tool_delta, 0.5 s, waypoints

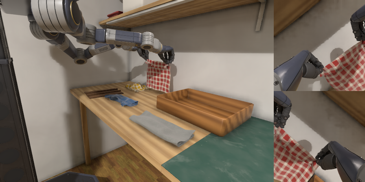R 187 65 933, 38 84 39, 59 -54 60, 0, tips 13 42 124, 20 52 126, 3 47 124, -13 47 122, -28 49 109. L 72 54 1092, 49 84 23, -76 54 -36, 0, tips 13 -43 124, 22 -50 126, 5 -48 125, -13 -47 122, -28 -49 109. Base. Camera 1070, 0 27 96, 100 -1 0

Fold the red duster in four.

R489548531493500500501t506526488i499481491m501495497 L489451531507500500500t505473487i497518491m500505496r500499500l500500500 B500500500
